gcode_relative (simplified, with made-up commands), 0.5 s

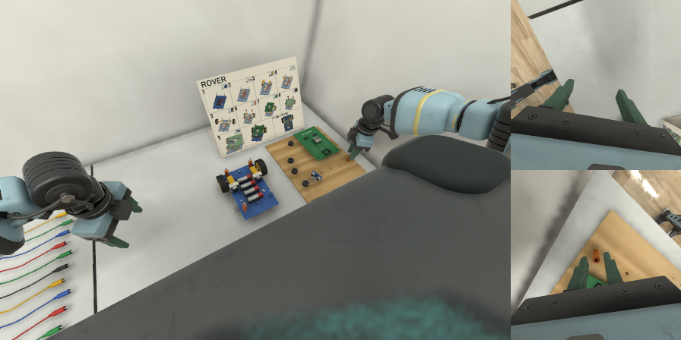R 409 -603 800, -1 0 -100, -77 64 1, 28. L 432 163 911, 1 0 -100, 88 -47 1, 78. Base. Camera 142 -34 1372, 52 -27 -81, -46 -89 0

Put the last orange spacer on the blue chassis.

T1 G91 G1 X-0.5 Y0.0 Z-4.2
